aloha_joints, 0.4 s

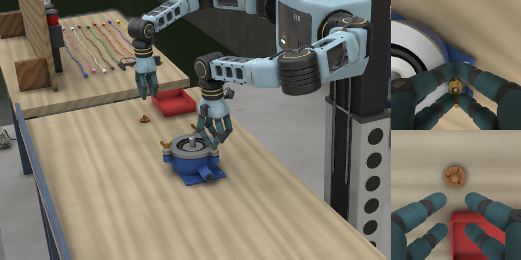R joints 90 67 -100 97 -91 80 -58, 477 -354 100, 0 0 -100, -3 -100 0, 17, tips 19 -17 131, 19 17 131, -19 17 131, -19 -17 131. L joints 91 37 -100 111 -92 81 -166, 416 97 104, -1 0 -100, -50 86 1, 0, tips 19 7 131, 19 -7 131, -19 -8 131, -19 9 132. Torso joints 729. Base. Camera 1001 1622 907, -30 -86 -42, -93 35 -6
[1.587, 0.642, -1.753, 1.932, -1.614, 1.407, -2.894, 0.00, 0.019, 0.007, 0.131, 0.019, -0.007, 0.131, -0.019, -0.008, 0.131, -0.019, 0.009, 0.132, 1.569, 1.176, -1.738, 1.697, -1.595, 1.401, -1.020, 0.15, 0.019, -0.017, 0.131, 0.019, 0.017, 0.131, -0.019, 0.017, 0.131, -0.019, -0.017, 0.131, 0.729, 0.000, 0.000, 0.000]

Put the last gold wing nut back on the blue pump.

[1.588, 0.643, -1.752, 1.932, -1.614, 1.408, -2.891, 0.15, 0.019, 0.019, 0.131, 0.019, -0.019, 0.131, -0.019, -0.016, 0.131, -0.019, 0.016, 0.131, 1.569, 1.176, -1.738, 1.696, -1.595, 1.401, -1.021, 0.16, 0.019, -0.017, 0.131, 0.019, 0.016, 0.131, -0.019, 0.017, 0.131, -0.019, -0.018, 0.131, 0.729, 0.000, 0.000, 0.000]
